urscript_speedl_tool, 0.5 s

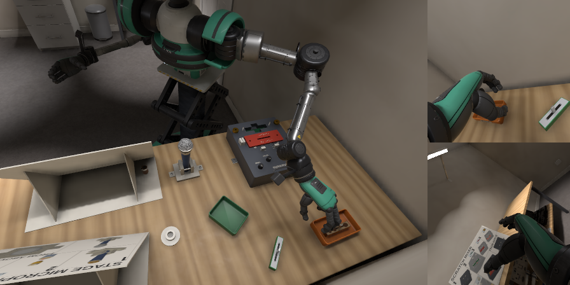R -539 531 795, 49 -16 -86, -87 0 -50, 96, tips 15 -12 123, 21 106 124, 4 106 125, -13 107 122, -28 104 102. L 344 615 248, 14 93 -33, -69 33 64, 41, tips 15 -20 124, 24 -76 125, 6 -76 125, -10 -40 66, -21 -39 60. Base. Camera 744, 6 76 65, 100 -8 0

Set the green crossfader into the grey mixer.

speedl(in_tool([0.000, 0.000, 0.000, 0.00, 0.00, 0.00]), a=5) # right
rq_move(0) # right
set_thumb([0.000, 0.000, 0.000]) # right
set_index([0.000, 0.000, 0.000]) # right
set_middle([0.000, 0.000, 0.000]) # right
set_ring([0.000, 0.000, 0.000]) # right
set_little([0.000, 0.000, 0.000]) # right
speedl(in_tool([0.166, 0.086, 0.102, -0.58, -0.32, -0.61]), a=5) # left
rq_move(175) # left
set_thumb([0.001, -0.020, -0.002]) # left
set_index([-0.001, 0.008, -0.001]) # left
set_middle([0.000, 0.010, -0.002]) # left
set_ring([0.000, 0.000, -0.002]) # left
set_little([0.000, -0.001, -0.002]) # left
set_base([0.000, 0.000, 0.000])
